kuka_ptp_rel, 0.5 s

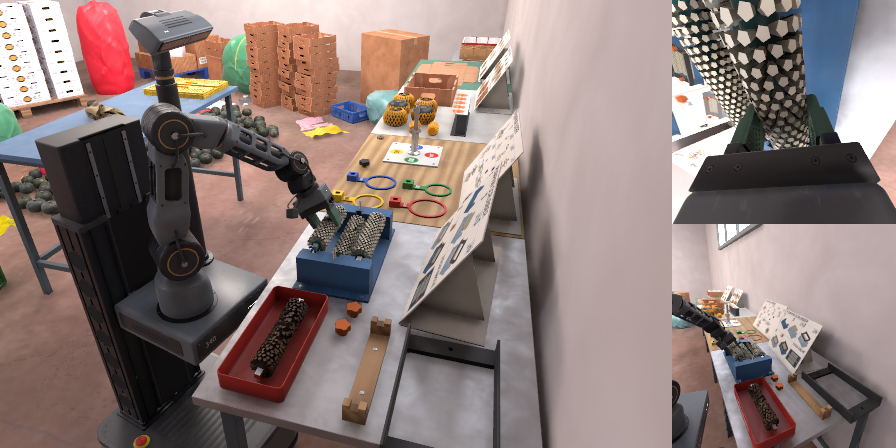R joints -63 0 125 -42 42 -13, 316 313 93, 54 8 -83, -81 -22 -55, 50. Torso joints 335. Base. Camera 906 -654 757, -44 74 -51, 87 50 -1

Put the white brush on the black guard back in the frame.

PTP_REL {A1 0.51, A2 0.03, A3 0.88, A4 0.33, A5 -2.67, A6 0.87}
GRIP(40.5)
